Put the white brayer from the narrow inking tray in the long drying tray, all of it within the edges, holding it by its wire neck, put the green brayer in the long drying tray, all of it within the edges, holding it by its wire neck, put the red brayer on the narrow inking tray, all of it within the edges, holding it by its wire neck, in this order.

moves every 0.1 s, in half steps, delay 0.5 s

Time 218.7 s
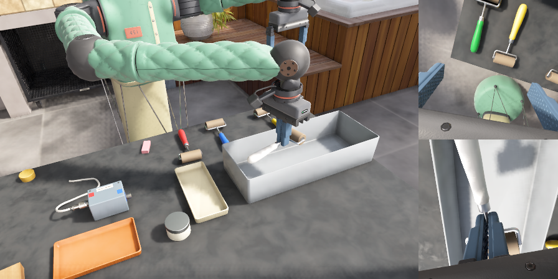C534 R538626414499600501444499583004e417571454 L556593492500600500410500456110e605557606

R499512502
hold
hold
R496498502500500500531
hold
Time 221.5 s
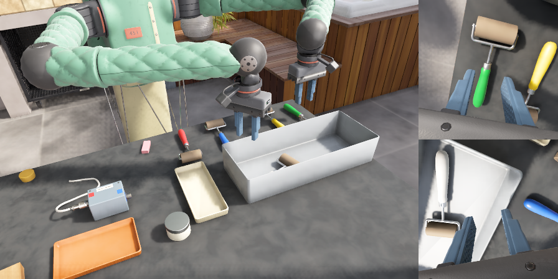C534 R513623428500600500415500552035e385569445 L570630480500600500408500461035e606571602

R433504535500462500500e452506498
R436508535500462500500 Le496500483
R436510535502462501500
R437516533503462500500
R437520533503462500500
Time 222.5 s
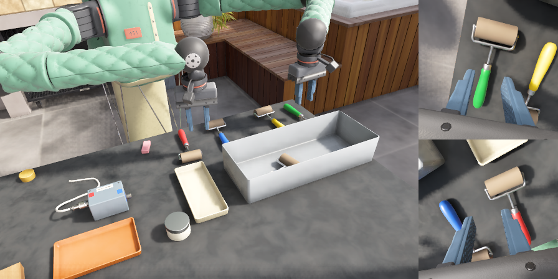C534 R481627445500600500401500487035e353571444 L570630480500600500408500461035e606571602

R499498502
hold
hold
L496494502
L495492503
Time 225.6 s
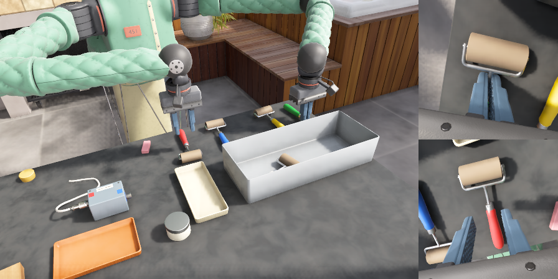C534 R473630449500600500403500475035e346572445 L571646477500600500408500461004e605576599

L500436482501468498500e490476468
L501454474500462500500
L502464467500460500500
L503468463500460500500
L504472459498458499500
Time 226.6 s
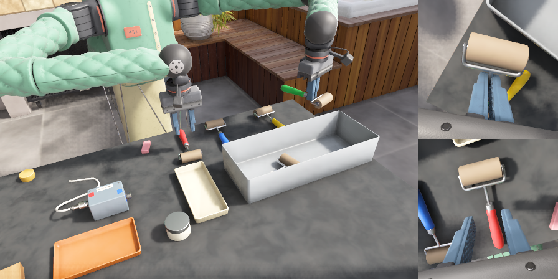C534 R473630449500600500403500475035e347572445 L573621468500600501429500430004e602566590

L503496453498460499500e474504438
L503496453498458499500e472506437
L503494453500458500500e471506439
L505496454500460500500e471508441
L503496453498462499500e468506436
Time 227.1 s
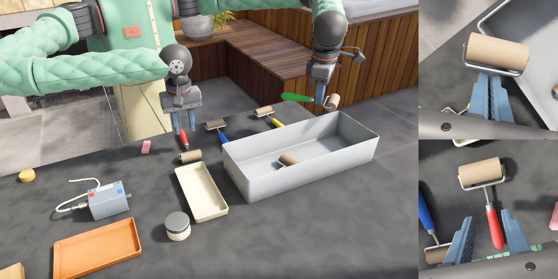C534 R473630449500600500403500475035e347572445 L574619457500600501455500411004e599565582

L505496451498466499500e467506440
L503496456498474499500
L502494470498484499500
hold
hold
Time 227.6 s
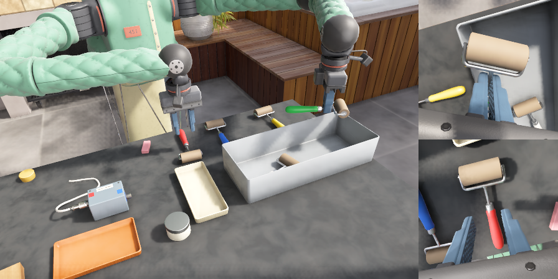C534 R473630449500600500403500475035e346572445 L576620443499600501494501400004e592564568

L499494504500500500500
L499500502
L500520500
L500546500
L500574503
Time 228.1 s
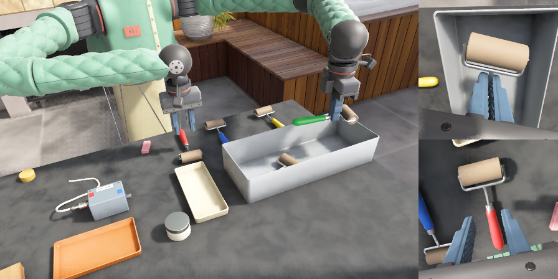C534 R473631449500600500403500475035e346572445 L577620435500600500510500400004e589564563

L500590503e490546481
L499584504
L499560502
L497540503
L497528503
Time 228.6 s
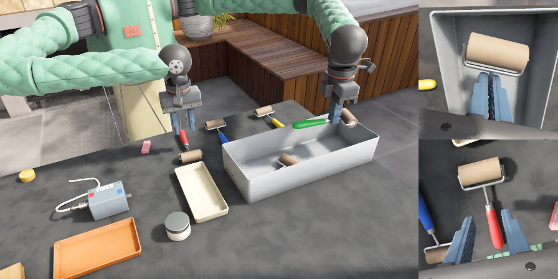C534 R473630449500600500403500475035e346572445 L577626435500600500510500400004e589569562

hold
L497502500
hold
L499496502500498500500
hold
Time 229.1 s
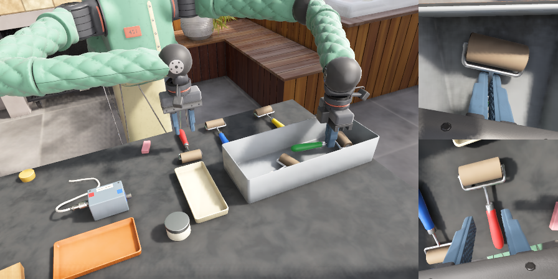C534 R473630449500600500403500475035e346572445 L578644436500600500510500400004e589576562

hold
hold
hold
L497496500500500500531
hold
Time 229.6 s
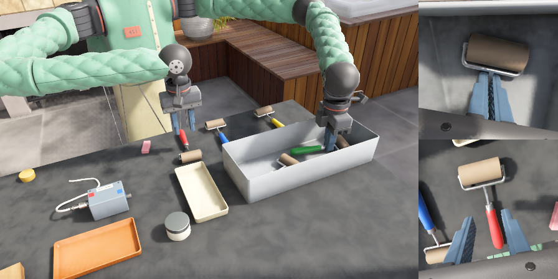C534 R473630449500600500403500475035e346572445 L577645436500600500510500401004e589576562

hold
hold
hold
hold
hold
hold
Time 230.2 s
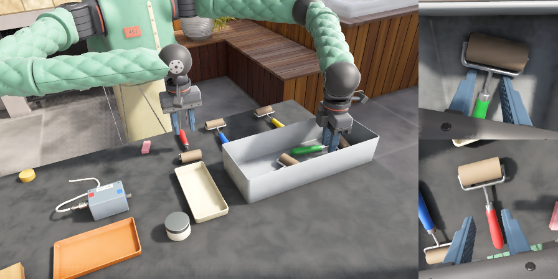C534 R473630449500600500403500475035e346572445 L578645435500600500511500401035e589576562

L500496503
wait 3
R501518490500498500500 L499480502
R503542481 L499458502
R501560483502500501500 L497430500e490474487
R501562490 L496412502e490466487
R498552496 L497396503e491462489
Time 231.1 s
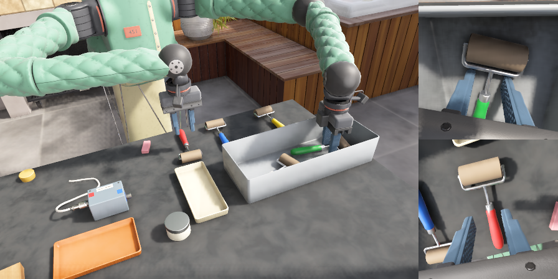C534 R473630449500600500403500475035e346572445 L578645436500600500511500401035e589576562

R498536499498500499465 L497400503498500499540e489466482
R499516502 L499412502498500499540
L499434502500500500540
L499464502500500500540
L499486502500500500540
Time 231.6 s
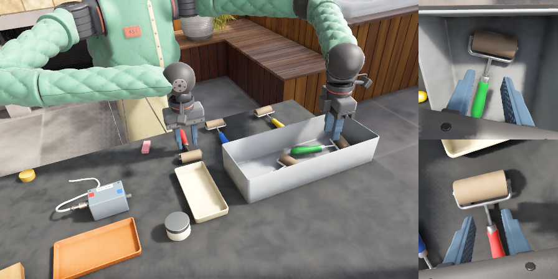C534 R474644446500600501403500474035e348579445 L578628436500600500510500401035e590568563

L499496502500500500532
hold
hold
hold
R497478500
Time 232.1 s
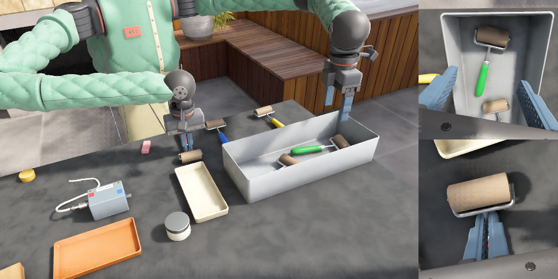C534 R474647446500600500403500474004e348580445 L578615436500600499510499401099e589562563

R500458497
R504436483
R507432464
R513448435
R518472413500498500500
R522490403e544500495
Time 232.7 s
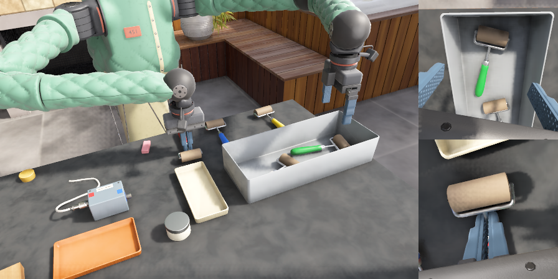C534 R474643445500600500403500474004e347578445 L578615436500600499510499401110e589562563

R522496400500496500500e548500496
R522498400497496500500
R520498399497496500500
R520500402498494499500
R521502405
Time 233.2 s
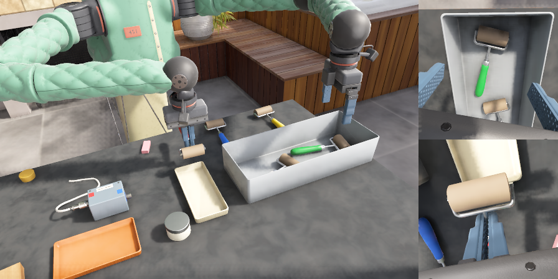C534 R477633431500600501404500473004e351574444 L578615436500600499510499401110e589562563

R518504421498496499500
R513504438497498500500
R504500467
R499498489
hold
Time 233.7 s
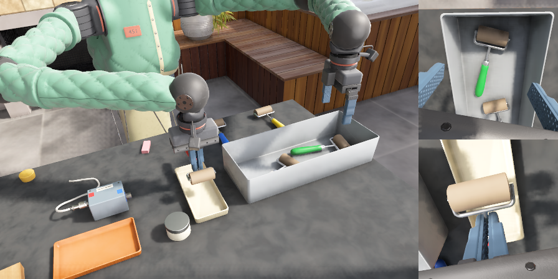C534 R484634403500600501405500469004e363574444 L578615436500600499510499401110e589562563

hold
hold
hold
R500498503
hold
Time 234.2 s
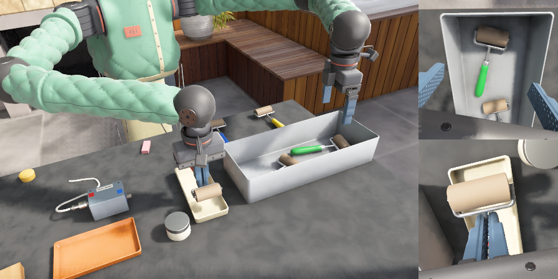C534 R485634394500600500405500468004e368574444 L578615436500600499510499401110e589562563

hold
hold
R497514500498500499500
R494532500
R494540500
R494532500
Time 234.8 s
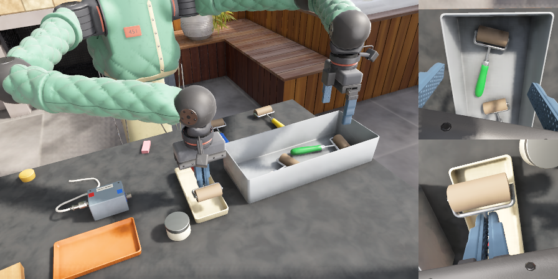C534 R486635394499600500405500468004e368575444 L578615436500600499510499401110e589562563

R496528502
R496522502
R499510502
hold
hold
hold
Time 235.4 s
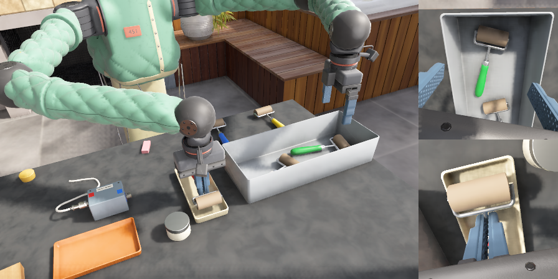C534 R485643394500600500405500468004e367579444 L578615436500600499510499401110e589562563

hold
hold
R497494500
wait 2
R497496503
hold
R499498502500502500531
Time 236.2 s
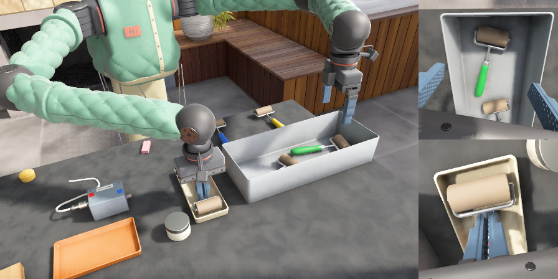C534 R485645394500600500405500468004e368580444 L578615436500600499510499401110e589562563

hold
hold
hold
hold
R496496502
R496492502
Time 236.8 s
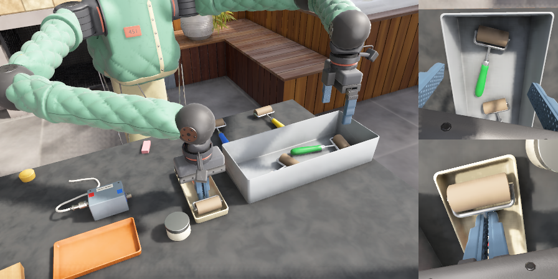C534 R485645394500600500405500469004e368580444 L578615436500600499510499401110e589562563

R499476502
R499456502500500500540
R499428502500500500540
R499410502500500500540
R499394502500500500540
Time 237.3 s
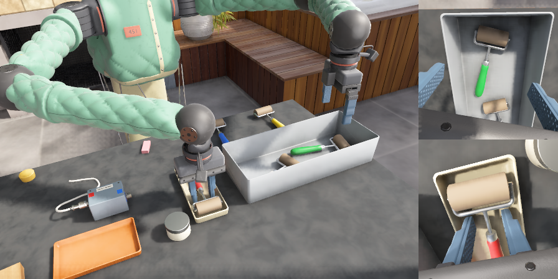C534 R485645394500600500405500469035e368580444 L578615436500600499510499401110e589562563

R497396503500500500535e523456501
R496408502
R497430500
R499462502
hold
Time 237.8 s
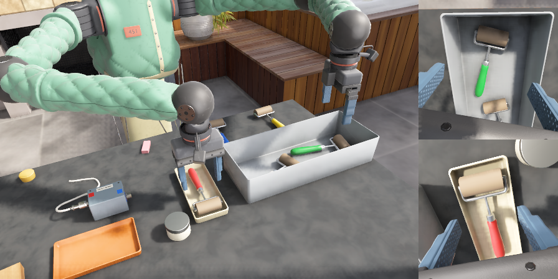C534 R485627394500600500405500469075e367572444 L578615436500600499510499401110e589562563

hold
hold
hold
hold
hold
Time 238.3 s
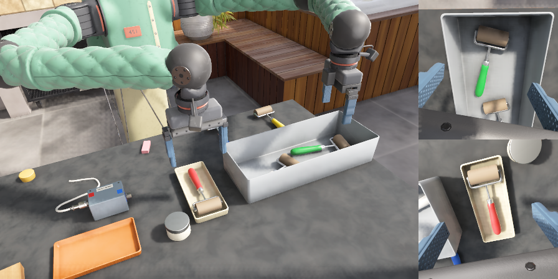C534 R485613394500600500405500469110e368564444 L578615436500600499510499401110e589562563

hold
hold
hold
hold
hold
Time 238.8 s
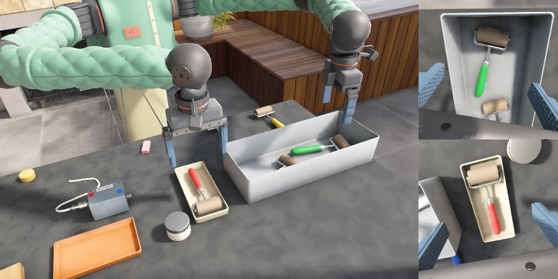C534 R485613394500600500405500469110e368564444 L578615436500600499510499401110e589562563

hold
hold
hold
hold
hold
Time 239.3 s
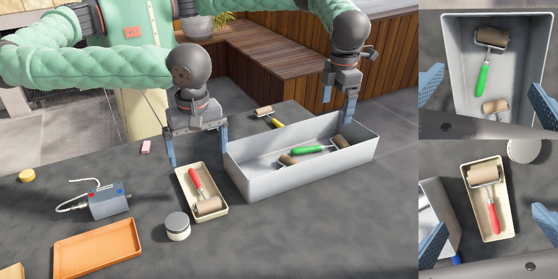C534 R485613394500600500405500469110e368564444 L578615436500600499510499401110e589562563

done
